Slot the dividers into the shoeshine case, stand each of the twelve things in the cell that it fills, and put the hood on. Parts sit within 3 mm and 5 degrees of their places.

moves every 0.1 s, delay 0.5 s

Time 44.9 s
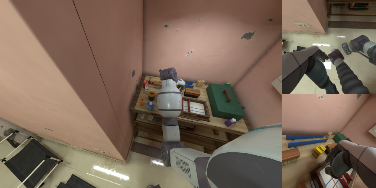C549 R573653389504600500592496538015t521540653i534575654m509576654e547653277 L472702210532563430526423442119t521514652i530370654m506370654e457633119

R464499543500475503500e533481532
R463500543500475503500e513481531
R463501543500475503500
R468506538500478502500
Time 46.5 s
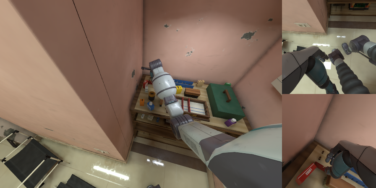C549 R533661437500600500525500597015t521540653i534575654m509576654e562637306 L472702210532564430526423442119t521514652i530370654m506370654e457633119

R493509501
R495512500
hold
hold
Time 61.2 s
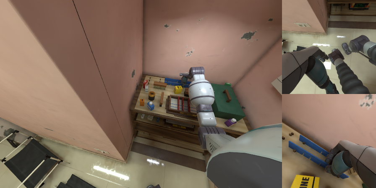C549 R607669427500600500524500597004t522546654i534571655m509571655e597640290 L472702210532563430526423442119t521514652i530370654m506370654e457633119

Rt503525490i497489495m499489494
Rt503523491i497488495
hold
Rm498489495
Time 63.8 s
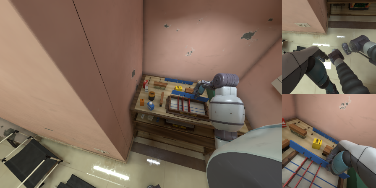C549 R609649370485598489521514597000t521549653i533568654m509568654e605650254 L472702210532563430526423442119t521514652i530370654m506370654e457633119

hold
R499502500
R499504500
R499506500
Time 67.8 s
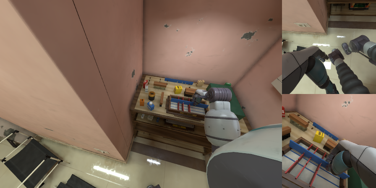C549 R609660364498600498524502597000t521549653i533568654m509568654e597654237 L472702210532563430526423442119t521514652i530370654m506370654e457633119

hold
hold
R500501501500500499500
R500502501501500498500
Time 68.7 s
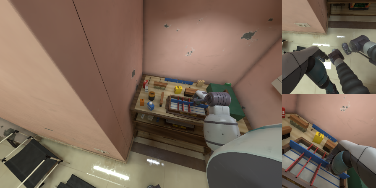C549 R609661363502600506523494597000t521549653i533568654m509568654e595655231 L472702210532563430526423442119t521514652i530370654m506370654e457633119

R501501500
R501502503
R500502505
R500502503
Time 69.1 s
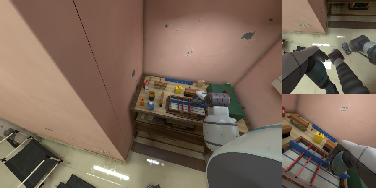C549 R609661363503600507523493597000t521549653i533568654m509568654e595655230 L472702210532563430526423442119t521514652i530370654m506370654e457633119

R501501499
R500502497
R498502496
R499503498
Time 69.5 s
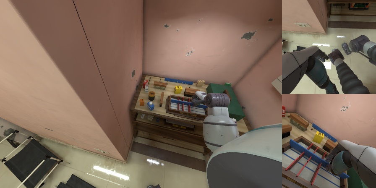C549 R609662363503600507523493597000t521549653i533568654m509568654e595655230 L472702210532563430526423442119t521514652i530370654m506370654e457633119

R500503501
R501506502
R500508501
R501508500500500501500
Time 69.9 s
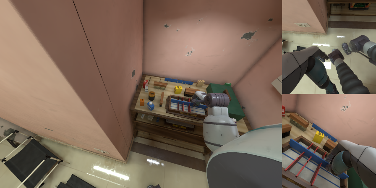C549 R609662363503600507523493597000t521549653i533568654m509568654e594655230 L472702210532563430526423442119t521514652i530370654m506370654e457633119

R501508500500500502500t501517494i499491497m499492496
R501504500t500506498i500497499m500497499
Rt500499500i500501500m500501500
hold
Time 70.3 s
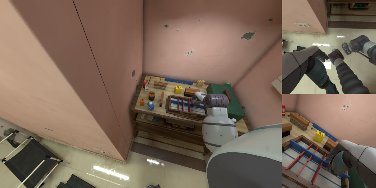C549 R609664363503600507523493597000t521549653i533568654m509568654e594655229 L472702210532563430526423442119t521514652i530370654m506370654e457633119

Ri499501500m500501500
Rt500499500m500501500
Rt500497500i500503500m500503500
Rt500496499i500505499m500505499
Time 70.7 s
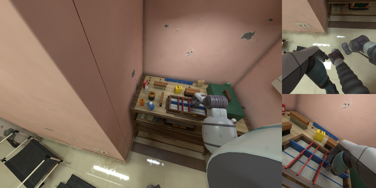C549 R609667363502600507523493597000t521549653i534568655m509568654e593656228 L472702210532564430526423442119t521514652i530370654m506370654e457633119

Ri500504500m500503500
R500500500t500497500i500502500m500502500
hold
Ri501500500
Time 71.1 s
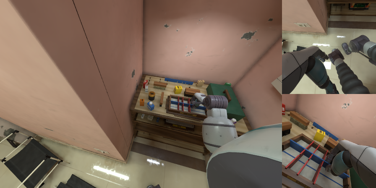C549 R609667363502600507523493597002t521547653i533570655m509570654e593656228 L472702210532563430526423442119t521514652i530370654m506370654e457633119

hold
hold
R500491500t501500500
R500480501t501498500i500501500m500502500
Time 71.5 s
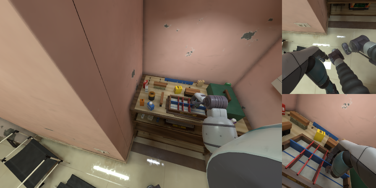C549 R609667363501600507523493597011t521542653i533574654m509574654e593656228 L472702210532563430526423442119t521514652i530370654m506370654e457633119

R499467506
R497462515i500501500
R493470532499500500500
R490485546
R488498555498500501500
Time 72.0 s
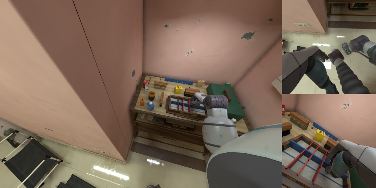C549 R609665363501600507523493597012t521542653i534574654m509574654e594655228 L472702210532563430526423442119t521514652i530370654m506370654e457633119

R487501557
R487503557499501500500e490492554
R487503556499501500500e488491552
R487504556e488488550
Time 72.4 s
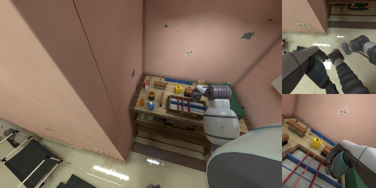C549 R606652374501600506523494597015t521540653i534575654m509576654e597654245 L472702210532564430526423442119t521514652i530370654m506370654e457633119

R488504557500500500500e489486548
R487504557500500500500
R487504557500500500500
R487503557500500500500
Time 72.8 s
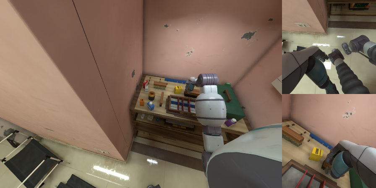C549 R602653393501600503524496597015t521540653i534575654m509576654e596651262 L472702210532564430526423442119t521514652i530370654m506370654e457633119

R487504557500500500500
R487505555500500500500
R488507550500500500500
R492513534
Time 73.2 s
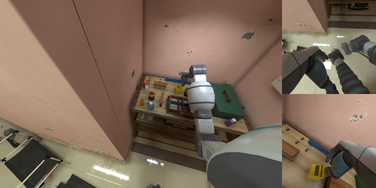C549 R597654416500600501524499597015t521540653i534575654m509576654e591646282 L472702210532563430526423442119t521514652i530370654m506370654e457633119

R496518517
R498515505501500500500
R499506501
hold
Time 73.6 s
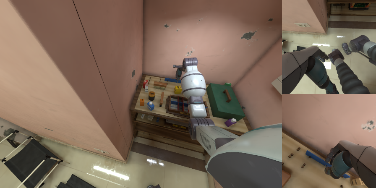C549 R592656438500600499524501597015t521540653i534575654m509576654e586636302 L472702210532564430526423442119t521514652i530370654m506370654e457633119

hold
hold
R500506501
R500511501
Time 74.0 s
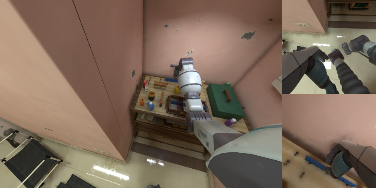C549 R590661445500600499524501597015t521540653i534575654m509576654e583632309 L472702210532564430526423442119t521514652i530370654m506370654e457633119

R500515501500501501500
R500514500t500501500i500499500m500499500
R500513500t500504500i500495500m500496500
R500511500
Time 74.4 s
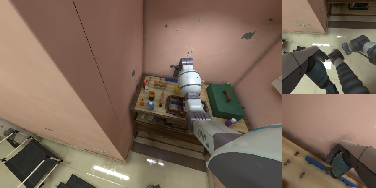C549 R590661445500600500524500597015t521540653i534575654m509576654e583632308 L472702210532563430526423442119t521514652i530370654m506370654e457633119

R500507500t500504500i500495500m500496500
Rt500503500i500495500m500496500
Rt500503500i500495500m500496500
Rt500503500i500495500m500495500
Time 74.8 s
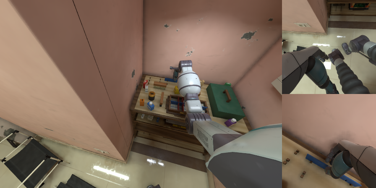C549 R590667445499600500525500597013t521541653i534574655m509575654e582633307 L472702210532563430526423442119t521514652i530370654m506370654e457633119

Rt500499500i500499500m500495500
R500501500t500503499i499497499m500499499
Rt501513496i498493497m499496497
Rt502522492i497490496m499493496
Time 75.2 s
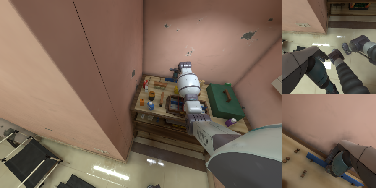C549 R590669445499600500525500597003t522545653i534568655m509570654e582633307 L472702210532563430526423442119t521514652i530370654m506370654e457633119

Rt503524491i497489495m499491495
Ri497488495
hold
hold
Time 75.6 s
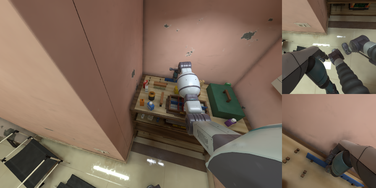C549 R590669445499600500525500597001t522545653i534566655m509567654e582633307 L472702210532563430526423442119t521514652i530370654m506370654e457633119

R500490500
R501478499500499500500
R501461498500497499500
R501454493499494499500
R503457484499484499500
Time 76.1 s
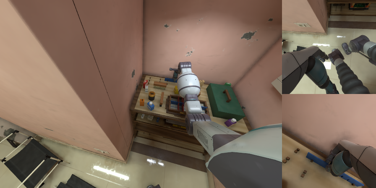C549 R590669445499600500525500597000t521548652i533566654m509567653e582633307 L472702210532563430526423442119t521514652i530370654m506370654e457633119

R505470475498475500500
R507485469498469499500
R507493468498468499500
R507499468498468499500e530499484
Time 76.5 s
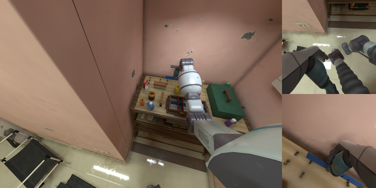C549 R590656444500600500521500598000t521548652i533566655m509567653e584632308 L472702210532563430526423442119t521514652i530370654m506370654e457633119

R506500469498468499500e527497486
R505500468498468499500e526496488
R506501468498468499500
R507501468498468499500
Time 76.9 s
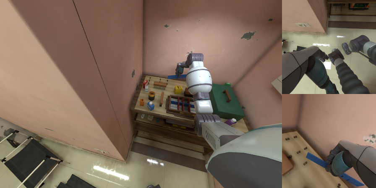C549 R592648433503600499484502599000t521548652i533566655m509567653e597632303 L472702210532563430526423442119t521514652i530370654m506370654e457633119

R507500468498468499500
R506500467498468499500
R506501467499468498500
R507501468499468498500e518492492
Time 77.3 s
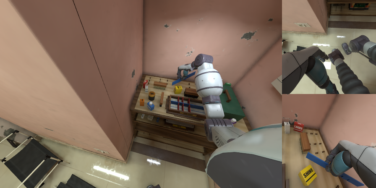C549 R595648420506600499444504582000t521548652i533566655m509567653e608631297 L472702209532563430526423442119t521514652i530370654m506370654e457633119

R506501467499468499500
R506500468499468499500
R506501468500468498500e535479489
R507500467500468498500e547468487
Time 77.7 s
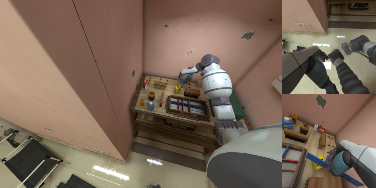C549 R597648408509600502414507551000t521548652i533566655m509567653e617628292 L472702210532563430526423442119t521514652i530370654m506370654e457633119

R508500466500468499500e549461487
R507501466500468499500e542463488
R507501468500468499500e539461490
R507501468500468499500t502522492m499491496e537458491
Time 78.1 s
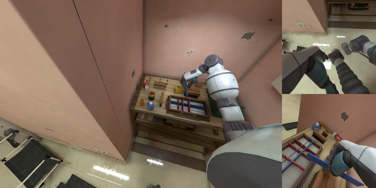C549 R599648397510599506402509515000t521548652i533566655m509567653e623626290 L472702210532563430526423442119t521514652i530370654m506370654e457633119

R507500468501468500500e533459491
R507500467501468500500e529459491
R507502466501468500500e526461492
R508500467501468500500e522463492
